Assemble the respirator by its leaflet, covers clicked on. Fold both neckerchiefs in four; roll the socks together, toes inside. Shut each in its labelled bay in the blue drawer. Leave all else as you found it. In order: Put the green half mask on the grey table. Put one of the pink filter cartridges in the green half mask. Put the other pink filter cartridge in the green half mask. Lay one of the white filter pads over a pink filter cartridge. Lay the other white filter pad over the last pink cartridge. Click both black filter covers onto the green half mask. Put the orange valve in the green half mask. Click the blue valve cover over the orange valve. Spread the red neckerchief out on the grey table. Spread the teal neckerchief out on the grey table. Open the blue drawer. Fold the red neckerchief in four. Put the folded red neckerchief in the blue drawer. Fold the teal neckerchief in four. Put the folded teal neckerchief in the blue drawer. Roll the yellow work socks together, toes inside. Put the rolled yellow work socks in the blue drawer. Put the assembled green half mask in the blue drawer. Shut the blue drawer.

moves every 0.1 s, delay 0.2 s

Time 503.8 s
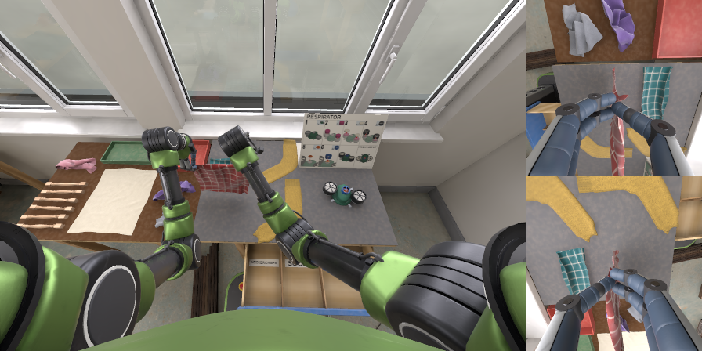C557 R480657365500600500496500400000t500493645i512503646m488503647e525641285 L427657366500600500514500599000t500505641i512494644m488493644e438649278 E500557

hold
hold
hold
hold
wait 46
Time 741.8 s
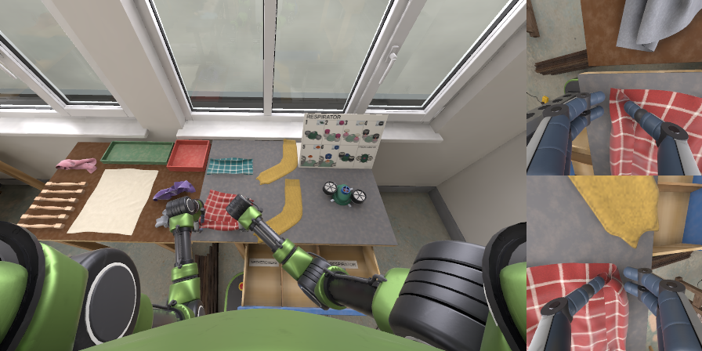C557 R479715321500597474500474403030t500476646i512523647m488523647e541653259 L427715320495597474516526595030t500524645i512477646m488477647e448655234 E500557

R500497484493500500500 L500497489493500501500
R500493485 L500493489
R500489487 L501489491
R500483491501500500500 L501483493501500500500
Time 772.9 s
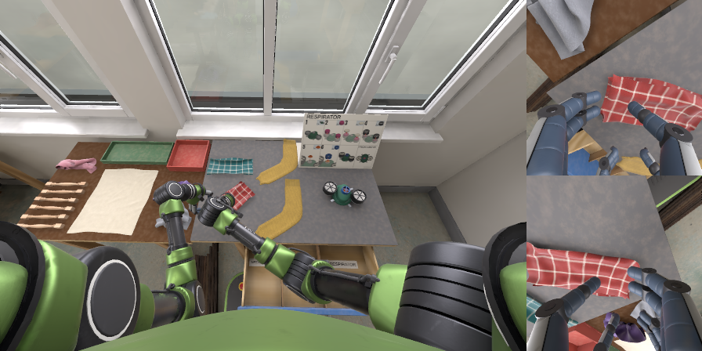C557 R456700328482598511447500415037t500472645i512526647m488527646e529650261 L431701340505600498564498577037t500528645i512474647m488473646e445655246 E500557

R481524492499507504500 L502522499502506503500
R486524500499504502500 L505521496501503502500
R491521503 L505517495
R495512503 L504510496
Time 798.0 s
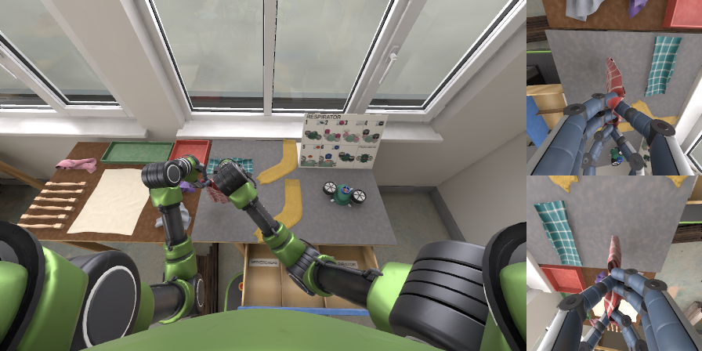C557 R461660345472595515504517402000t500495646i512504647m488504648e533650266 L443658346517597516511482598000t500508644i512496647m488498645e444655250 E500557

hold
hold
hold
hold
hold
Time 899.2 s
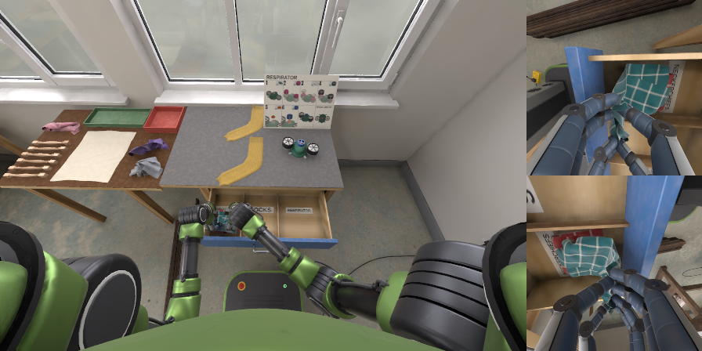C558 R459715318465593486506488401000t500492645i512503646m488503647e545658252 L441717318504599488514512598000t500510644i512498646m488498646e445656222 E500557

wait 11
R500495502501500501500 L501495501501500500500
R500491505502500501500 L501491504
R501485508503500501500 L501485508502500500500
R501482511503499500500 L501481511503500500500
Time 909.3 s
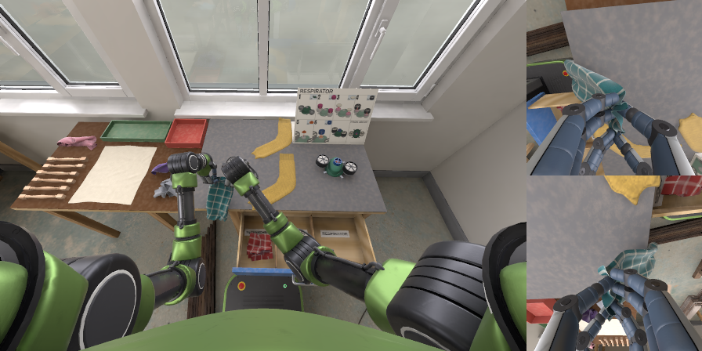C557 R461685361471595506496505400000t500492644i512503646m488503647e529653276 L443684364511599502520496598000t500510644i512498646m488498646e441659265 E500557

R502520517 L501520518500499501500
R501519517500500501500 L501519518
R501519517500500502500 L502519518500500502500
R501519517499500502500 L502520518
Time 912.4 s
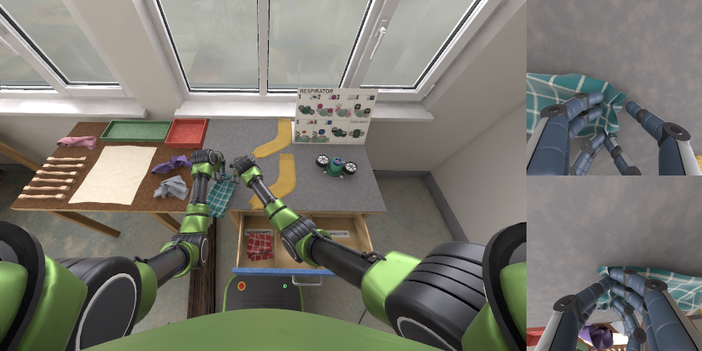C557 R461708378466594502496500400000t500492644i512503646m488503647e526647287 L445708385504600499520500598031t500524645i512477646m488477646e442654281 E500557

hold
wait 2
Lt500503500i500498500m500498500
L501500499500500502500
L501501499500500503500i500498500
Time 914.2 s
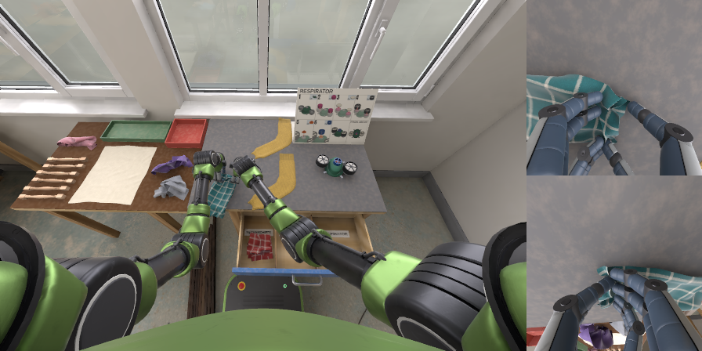C557 R461708378466594502496500400000t500492644i512503646m488503647e526647287 L444710384501600500520500598035t500527645i512476646m488475646e442655281 E500557

Li500497501m500498501
L500502496i500497501
hold
Lm500497501
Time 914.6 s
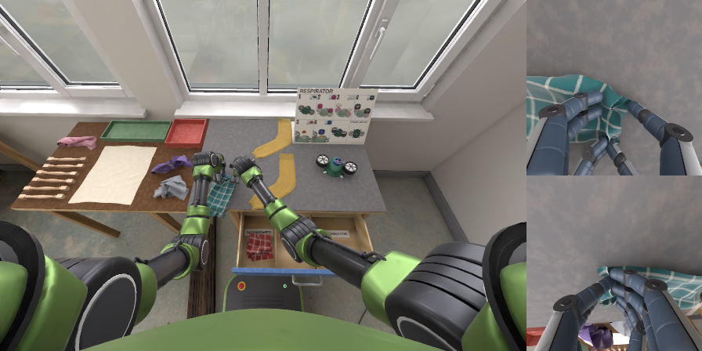C557 R461708378466594502496500400000t500492644i512503646m488503647e526647287 L444710383501600500520500598035t500527645i512476646m488476646e442655280 E500557

Li500496501
Li500496502
Lm500496501
Li500496502
Lt500496500i500504500m500504500
L500503496i500505500
L500503495499500500500t500496500i500505500m500505500
L500502494t500496500i500505500m500505500
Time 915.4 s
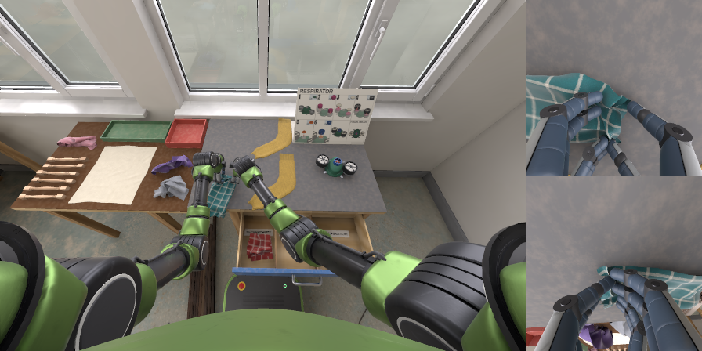C557 R461708378466594502496500400000t500492644i512503646m488503647e526647287 L444710383501600499520500598030t500525645i512477646m488477646e442655279 E500557

L500502494t500496500i500504500m500504500
L500502494t500496500i500504500m500504500
L500502494t500496501i500503501m500504501
L500502494t500496501i500503501m500504501
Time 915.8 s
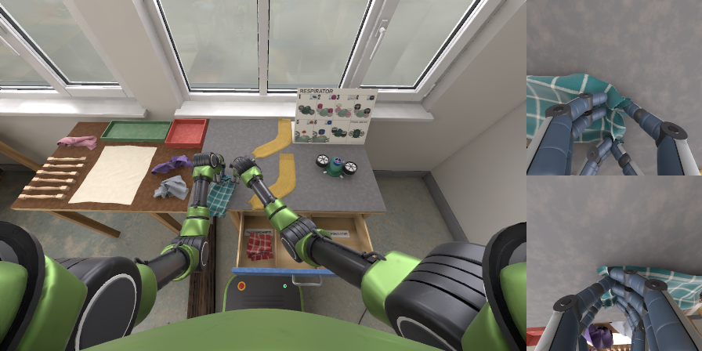C557 R461708379466594502496500400000t500492644i512503646m488503647e526647288 L444710381501600498520501598020t500520645i512483646m488483646e442656278 E500557

L500503494t500496500i500503501m500504501
L499503494t500494500i500504501m500504501
L499503494i500504500m500505500
L500504493t500495500i500504500m500505500
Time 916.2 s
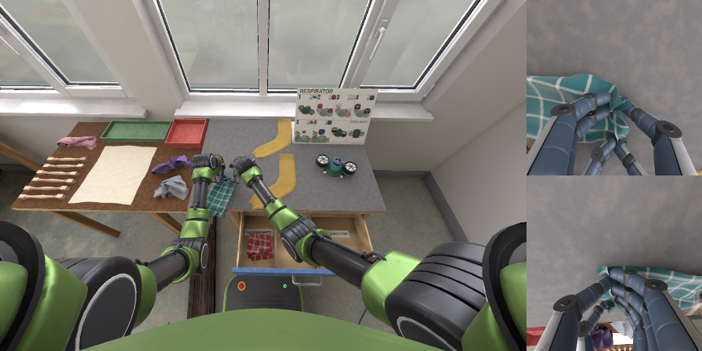C557 R461708379466594502496500400000t500492644i512503646m488503647e526647288 L444710380501600499520501598010t500515646i512488646m488488647e442656277 E500557

L500504494t500495500i500504500m500505500
L500503494t500494500i500504501m500504501
L500503494i500504500m500505500
L500504495t500493499i500505500m500505500
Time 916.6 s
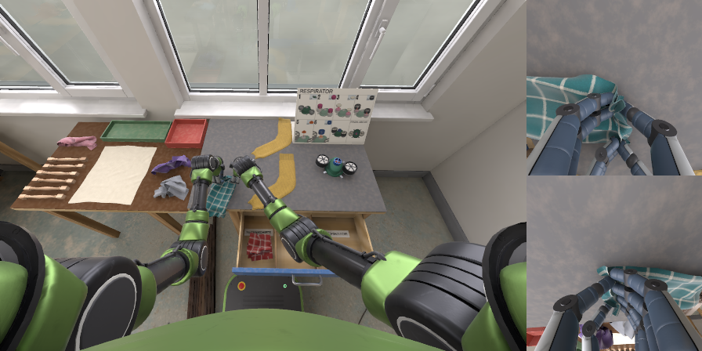C557 R461708379466594502496500400000t500492644i512503646m488503647e526647288 L443710379501600499520500598001t500511646i512493646m488494647e442656276 E500557

Lt500492499i500505500m500505500
L500504496t500497499i500506500
Lt500491496i500506497m500506497
Lt500480490i500514493m500514493
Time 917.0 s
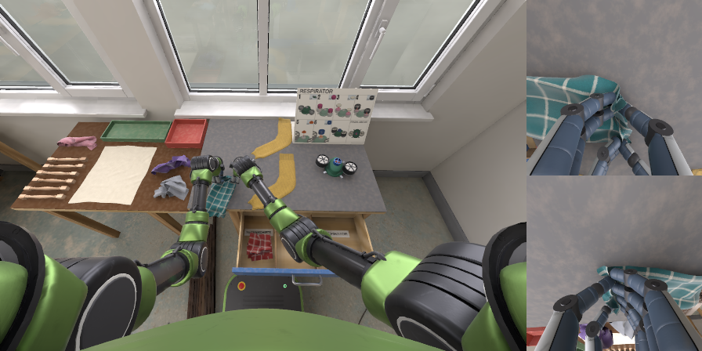C557 R461708379466594502496500400000t500492644i512503646m488503647e526647288 L443710379501600500520500598000t500511648i512495648m488496648e442657275 E500557

L500504497t500470483i500519489m500521488
Lt500469482i500521488m500522488
hold
hold
Li500520489
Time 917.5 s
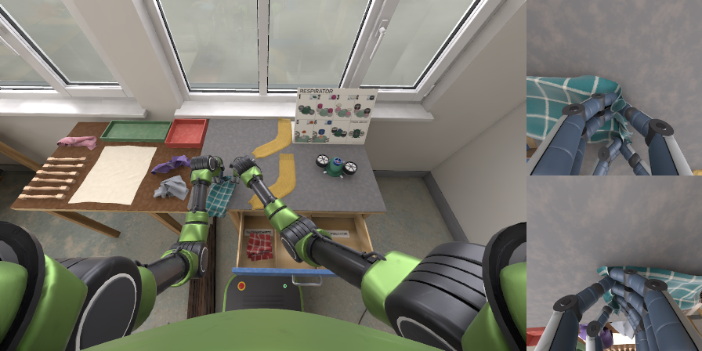C557 R461708378466594502496500400000t500492644i512503646m488503647e526647287 L443710378501600499520500598000t500509646i512497646m488497647e442657275 E500557

L501503498
R501498499 L501502498
R501494498500501499500 L501497496500500499500
R500489496501501499500 L501492495500500498500
R500484494501500498500 L501485493501500497500
R500480491501500498500 L501480491501500497500
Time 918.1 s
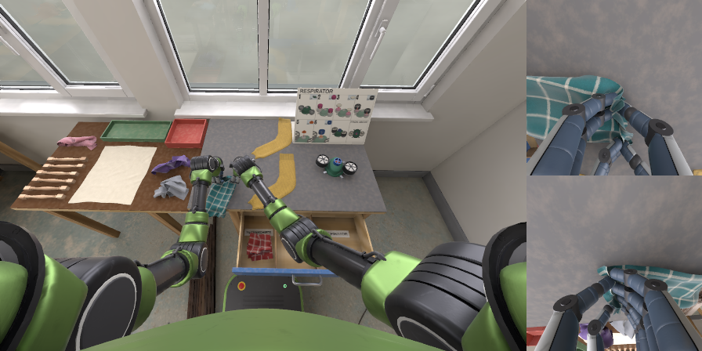C557 R461707378466594502495500400000t500492644i512503646m488503647e526648287 L443709378502600499520500598000t500509646i512497646m488497647e442657274 E500557

R500478489 L501478489501500497500
R500477486501500499500 L500478487
R500478485 L500478485500500498500
R500478485 L500478484
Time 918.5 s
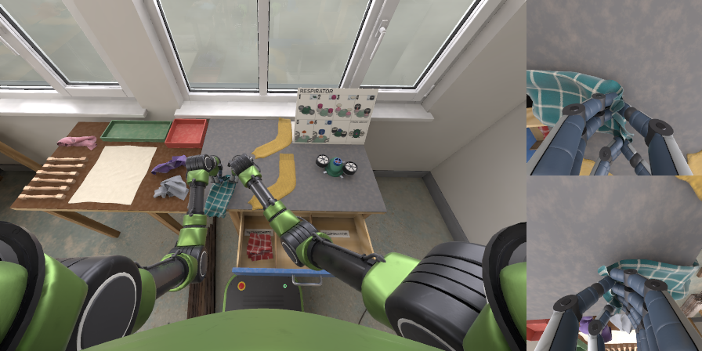C557 R461700375468595503495502400000t500492644i512503646m488503647e527649284 L443702374505600500520499598000t500509646i512497646m488497647e441658271 E500557

R500478485501500500500 L500478484500500499500
R500478485 L500478484500500499500
R500478485501500499500 L500479484500500499500
R500478485 L500478484500500499500
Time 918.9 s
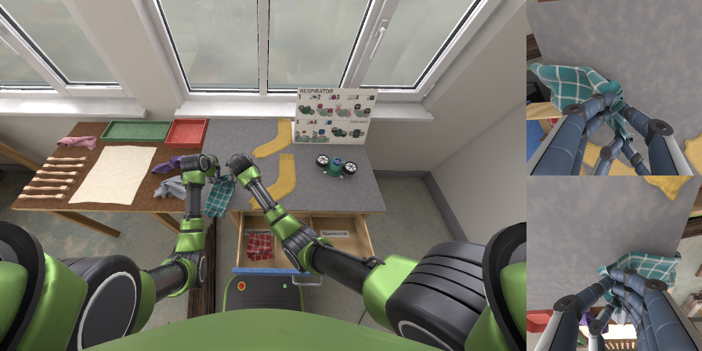C557 R461693370468595504495503400000t500492644i512503646m488503647e528651280 L443695369507600501520498598000t500509646i512497646m488497647e441659267 E500557

R500479484 L500479483500500499500
R500480483500500499500 L500480482500500498500
R500481482 L500481481
R500481481500500499500 L500482481500500498500
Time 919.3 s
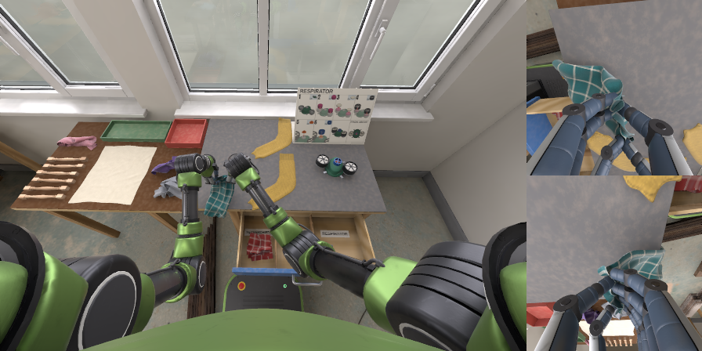C557 R461686365469595505495504400000t500492644i512503646m488503647e529652278 L443688364509600501520497598000t500509646i512497646m488497647e441659264 E500557

R500482480500500499500 L500482480
R499482480 L500482480500500498500
R500482480500500499500 L500482480
R500482480500500499500 L500483480
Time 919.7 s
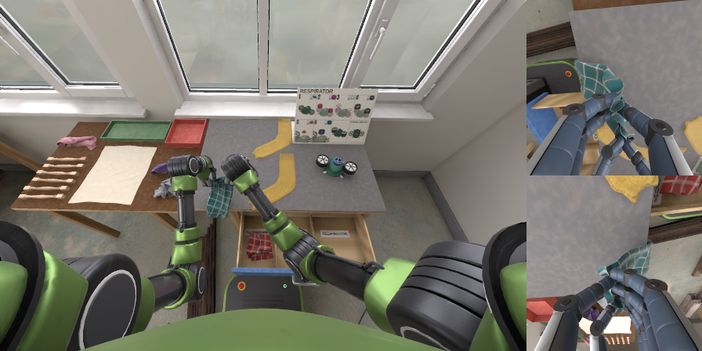C557 R460680359470595505495504400000t500492644i512503646m488503647e529653275 L443682358511599501519497598000t500509646i512497646m488497647e441660260 E500557

R500482480501500499500 L500483480500500499500
R500482480501500499500 L500482480500500498500
R500482480 L500482479
R499482480500500499500 L500482479500501498500
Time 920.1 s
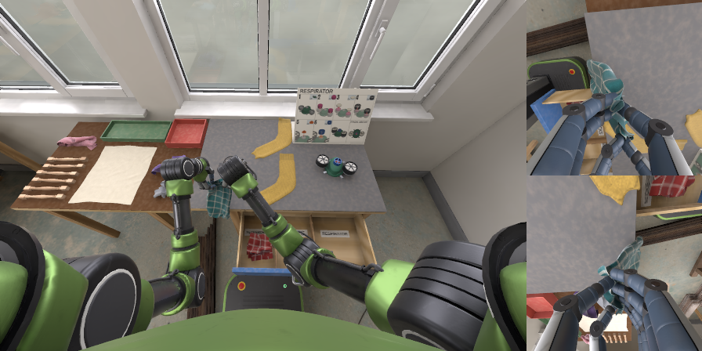C557 R460674352472596506495505400000t500492644i512503646m488503647e529654272 L442676351512599502519496598000t500509646i512497646m488497647e442660256 E500557

R500483480 L500483479
R500483480500500499500 L500484479500502499500
R500484479 L500484479499502499500
R500484479 L500484480
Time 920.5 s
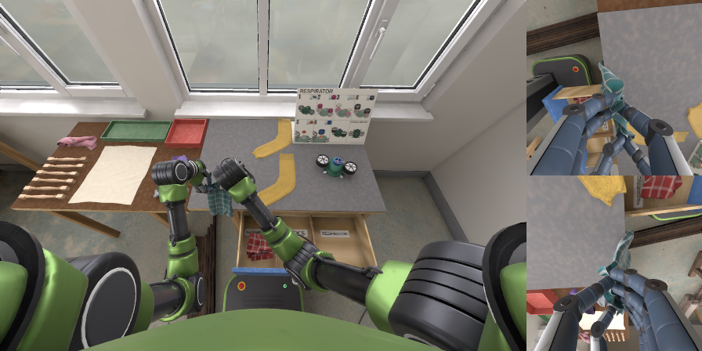C557 R462666344472596506496505400000t500492644i512503646m488503647e532653269 L445669342514599502519495598000t500509646i512497646m488497647e445659250 E500557

R500486480 L500485481499502499500
R500487483 L500487483
R500490486 L500490486
R500493489 L501492489500501499500
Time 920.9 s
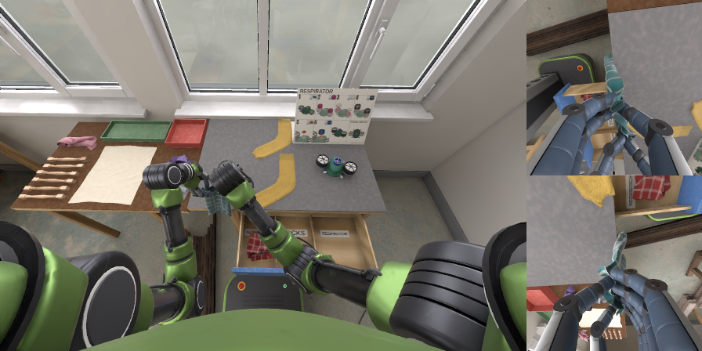C557 R462661337473596506496506400000t500492644i512503646m488503647e532653267 L444664336515599501521496598000t500509646i512497646m488497647e446659248 E500557

hold
R501497497
hold
R501499499
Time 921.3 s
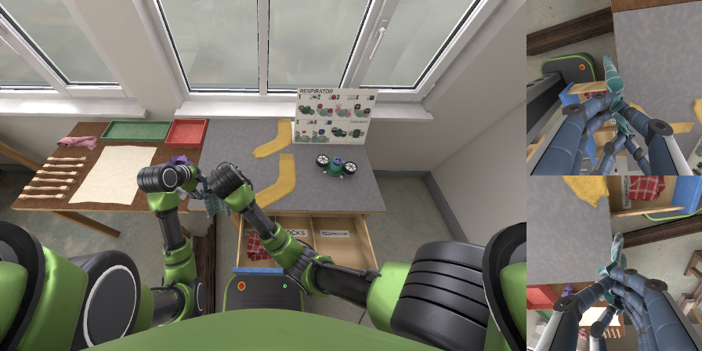C557 R462659335473596506496505400000t500492644i512503646m488503647e532653267 L445662333516599501522495597000t500509646i512497646m488497647e446659247 E500557

hold
hold
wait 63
B499499500
B495493500
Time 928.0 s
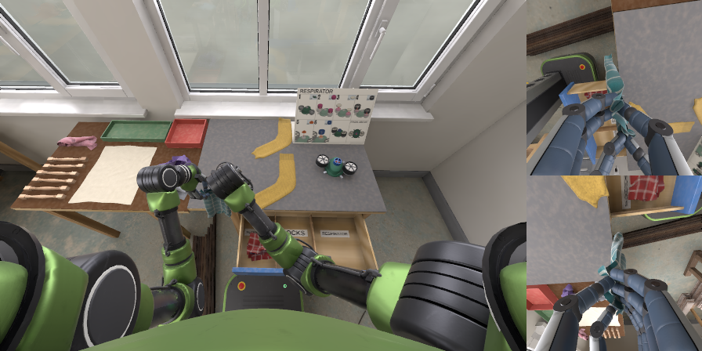C557 R462659335473596506496505400000t500492644i512503646m488503647e532653267 L445662333516599501522496597000t500509646i512497646m488497647e446659247 E500557

B487482500
L503498497 B479471500
B472462500
B467455500
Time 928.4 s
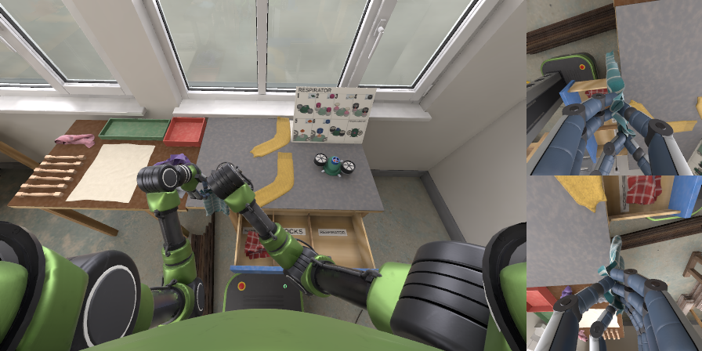C558 R467660331473596506496505400000t500492644i512503646m488503647e538653262 L449662330517599501522496597000t500509646i512497646m488497647e452659243 E500557

B464451501
B464451501
B466453500
B469458500
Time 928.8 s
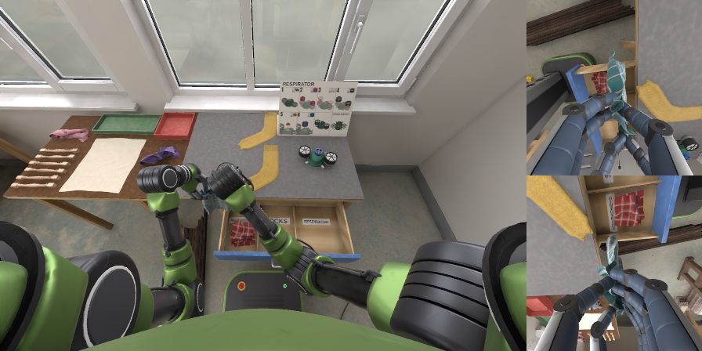C557 R468657332473596506495505400000t500492644i512503646m488503647e537652264 L450660331516599501523495597000t500509646i512497646m488497647e450657245 E500557

B474465500
B481474500
B489485500
hold
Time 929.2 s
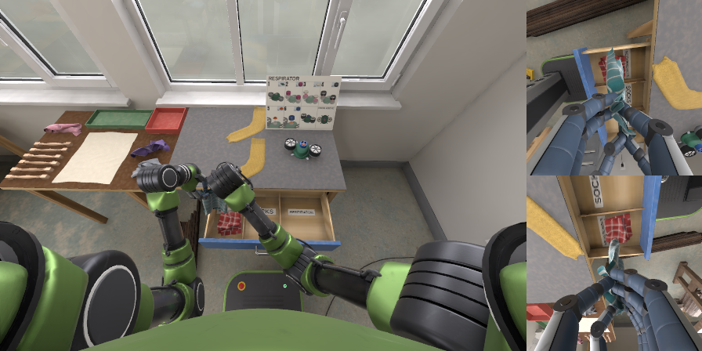C557 R464656332472596506496505400000t500492644i512503646m488503647e532650265 L446659330516599501522495597000t500509646i512497646m488497647e445656246 E500557

hold
hold
hold
hold
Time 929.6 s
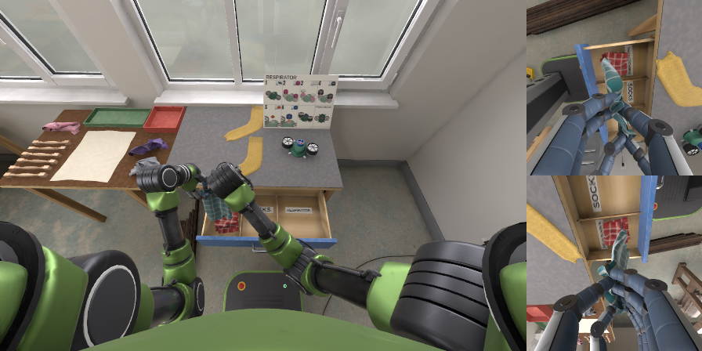C557 R461661335473596506495505400000t500492644i512503646m488503647e531655265 L444664333516599501523496597000t500509646i512497646m488497647e444660247 E500557

hold
hold
hold
hold
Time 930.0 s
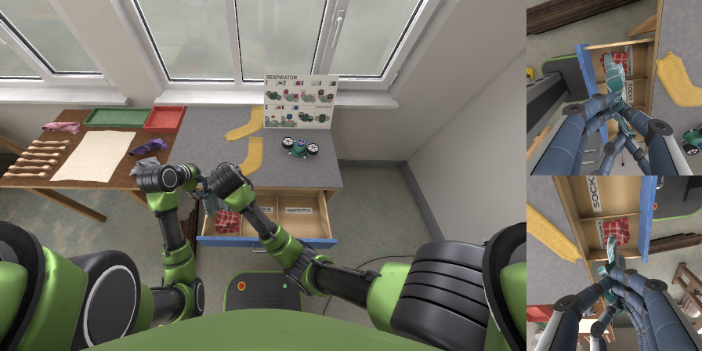C557 R462661334473596506495505400000t500492644i512503646m488503647e531655265 L445663332516599501523495597000t500509646i512497646m488497647e445660247 E500557

hold
hold
hold
hold
